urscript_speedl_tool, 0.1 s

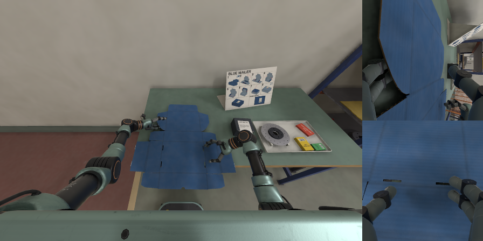R 171 702 302, -67 74 -1, -9 -7 99, 80, tips 0 -49 145, 12 48 147, -12 48 147. L -137 687 525, 79 42 45, 47 -88 -1, 80, tips 0 49 145, 12 -48 146, -12 -48 146. Base. Head 0 52. Camera 1544, 0 78 62, 100 0 0

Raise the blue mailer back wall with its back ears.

speedl(in_tool([0.177, 0.024, 0.162, 0.02, 0.01, 0.02]), a=5) # right
rq_move(93) # right
set_thumb([0.000, 0.000, 0.000]) # right
set_index([0.000, 0.000, 0.000]) # right
set_middle([0.000, 0.000, 0.000]) # right
speedl(in_tool([0.000, 0.000, 0.000, 0.00, 0.00, 0.00]), a=5) # left
rq_move(93) # left
set_thumb([0.000, 0.000, 0.000]) # left
set_index([0.000, 0.000, 0.000]) # left
set_middle([0.000, 0.000, 0.000]) # left
set_base([0.000, 0.000, 0.00])
set_head([0.00, 0.00])
